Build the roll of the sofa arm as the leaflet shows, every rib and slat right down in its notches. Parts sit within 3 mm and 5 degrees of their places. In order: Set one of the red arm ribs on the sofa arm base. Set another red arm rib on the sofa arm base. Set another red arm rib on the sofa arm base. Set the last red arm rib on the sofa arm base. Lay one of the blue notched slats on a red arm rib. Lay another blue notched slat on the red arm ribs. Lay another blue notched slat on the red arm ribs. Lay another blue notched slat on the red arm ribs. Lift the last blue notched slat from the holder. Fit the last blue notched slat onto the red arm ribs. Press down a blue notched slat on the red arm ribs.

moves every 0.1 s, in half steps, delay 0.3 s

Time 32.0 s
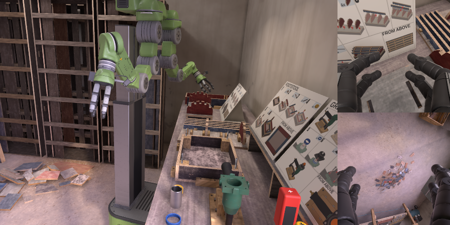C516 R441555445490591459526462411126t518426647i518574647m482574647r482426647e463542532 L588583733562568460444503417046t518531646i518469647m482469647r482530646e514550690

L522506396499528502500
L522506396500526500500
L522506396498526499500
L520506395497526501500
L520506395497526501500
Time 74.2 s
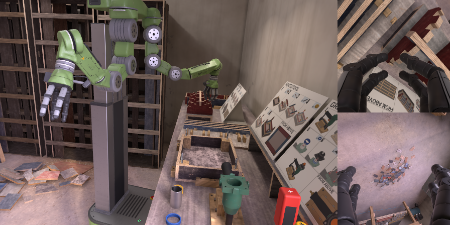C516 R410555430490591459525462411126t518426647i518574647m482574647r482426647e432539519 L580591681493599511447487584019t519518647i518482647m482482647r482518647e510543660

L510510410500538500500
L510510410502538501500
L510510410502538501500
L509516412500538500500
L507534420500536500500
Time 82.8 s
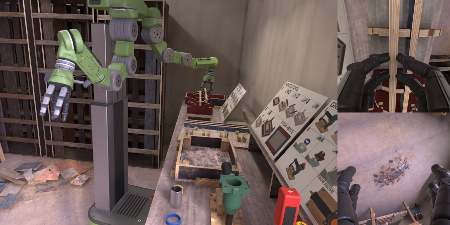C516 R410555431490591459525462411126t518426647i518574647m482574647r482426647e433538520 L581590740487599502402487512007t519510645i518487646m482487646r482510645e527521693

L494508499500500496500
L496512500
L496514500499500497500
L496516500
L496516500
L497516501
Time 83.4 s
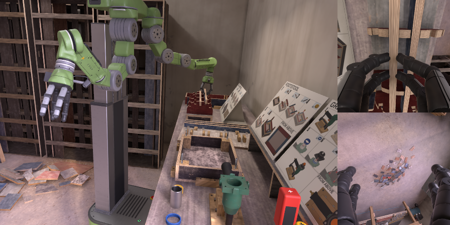C516 R410555431490591459525462411126t518426647i518574647m482574647r482426647e433538520 L580592740490599502401489512007t519510645i518487646m482487646r482510645e525523692

L497516501
L498512499
L498506499
hold
hold
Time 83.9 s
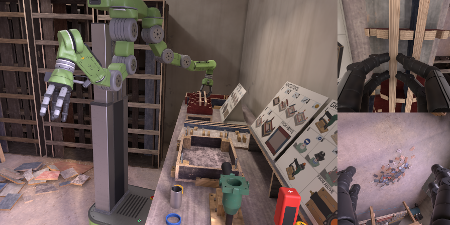C516 R410555431490591459525462411126t518426647i518574647m482574647r482426647e433538520 L580597740490600501401490512007t519510645i518487646m482487646r482510645e525525693

L499500502t500483492i500527486m500527486r500476487
Lt500501500i500501500m500501500r500499500
Li500499500m500499500r500501500
Lt500501500i500499500m500499500r500501500
Lt500501499i500499499m500499499r500501499
Lt500502499i500498499m500498499r500501499
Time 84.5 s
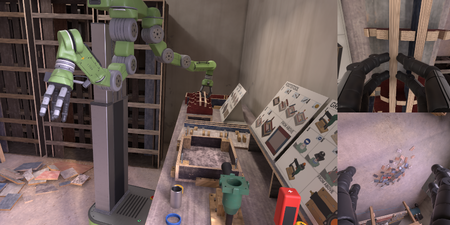C516 R410555431490591459525462411126t518426647i518574647m482574647r482426647e433538520 L580597740490600501401490512009t519511646i518487646m482487646r482511646e525525693

Lt500502500i500497500m500497500r500502500
Lt500502500i500498500m500498500r500502500
L498488499t500501500i500499500r500502500
L500468500r500502500
L502450496
L504440488500496500500t500501501r500502501
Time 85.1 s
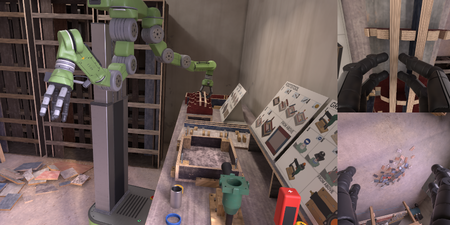C516 R410555431490591459525462411126t518426647i518574647m482574647r482426647e433538520 L580597740490600501401490512017t519515646i518483646m482483646r482515645e525525693

L503452470501488498500t500502501i500499501m500499500
L504478443500476496500r500502501
L502500421500466496500
L501506414501462494500e475530450
L501508414501462494500t500501500e472530451
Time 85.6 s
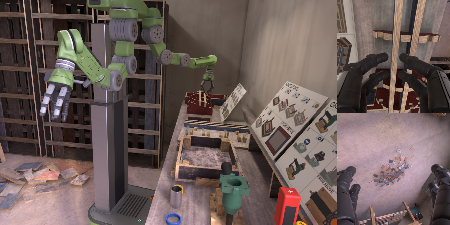C516 R410555431490590459525462411126t518426647i518574647m482574647r482426647e433538520 L581586735492600502401492506019t519517646i518482646m482482646r482517646e524522690

L501510414499464493500
L502510417499464493500
L500512416501462494500
L503510415501462494500
L503510415500464496500
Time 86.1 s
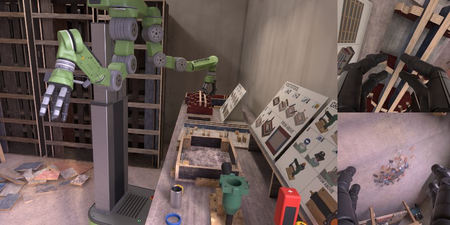C516 R410555430490591459525462411126t518426647i518574647m482574647r482426647e433538520 L583588713498600501404498473020t519518646i518482647m482482646r482518646e517529677

L503508415501464494500
L502510417503464495500
L502510417503464495500
L502508417503464495500
L502508417503464495500
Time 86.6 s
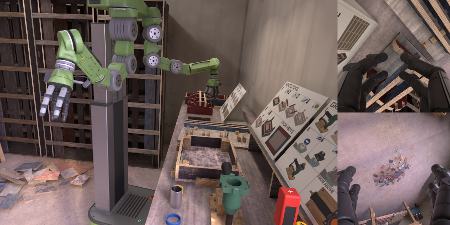C516 R410555430489591459525462411126t518426647i518574647m482574647r482426647e433538520 L585590690502600504419504442020t519518646i518482647m482482646r482518646e511532665

L502510417503464495500e492506468
L503510415505462496500e497504469
L503508415505462496500e504498468
L503510415505464496500e507496470
L503512418505464496500e510496469
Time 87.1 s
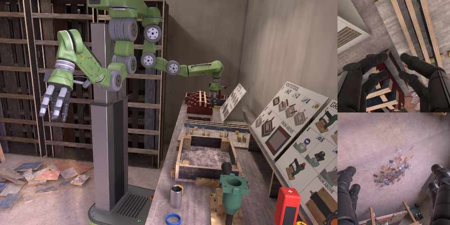C516 R410555430490591459525462411126t518426647i518574647m482574647r482426647e433538520 L586593667505599509443510419021t519518646i518482647m482482646r482518646e507533656

L502524424505466496500
L501548430502470496500
L501566448501476498500
L501576469501486498500
L499570488499494497500
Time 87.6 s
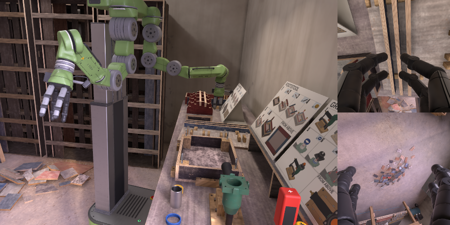C516 R410555430490591459525462411126t518426647i518574647m482574647r482426647e433538520 L588598645504599516473517405021t519518646i518482647m482482646r482518646e509533647

L498554499499498497500
L499530502
L498512504
hold
hold
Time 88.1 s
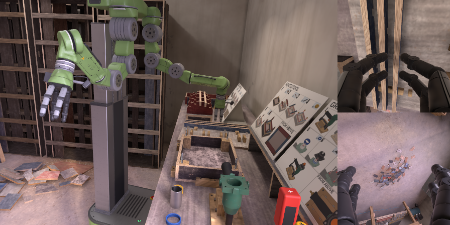C516 R410555430490591459525462411126t518426647i518574647m482574647r482426647e433538520 L589615639503598518482518403021t519518646i518482647m482482646r482518646e513537643

hold
hold
hold
L500500504
hold
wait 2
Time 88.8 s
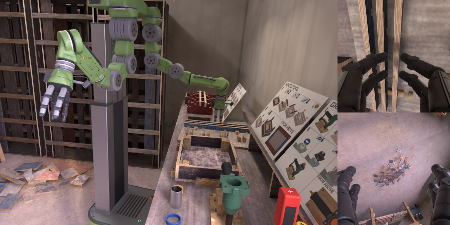C516 R410555430490591459525463411126t518426647i518574647m482574647r482426647e433538520 L589616639503598517482518403021t519518646i518482647m482482646r482518646e513537643

L499516502
L499534502
L499542502
L499540502
L498532504
